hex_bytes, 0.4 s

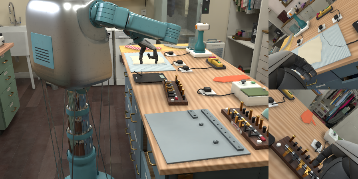R 83 439 1521, 0 100 0, 100 0 10, 47, tips 15 4 124, 15 89 126, 6 43 74. L -232 409 1930, 0 100 0, -84 0 -54, 60, tips 15 -9 125, 21 -84 126, 4 -85 125. Base. Camera 632, 0 37 93, 100 0 0

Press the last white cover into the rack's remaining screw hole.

done
